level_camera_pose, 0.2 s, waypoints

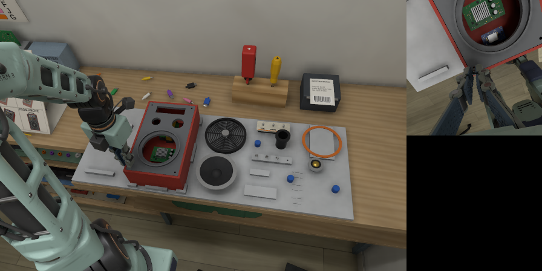R -283 721 427, 0 100 0, 94 0 -35, 7. Base. Camera 862, -7 82 57, 100 9 0
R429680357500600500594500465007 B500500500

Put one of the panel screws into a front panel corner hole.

R429681357500600500594500465000
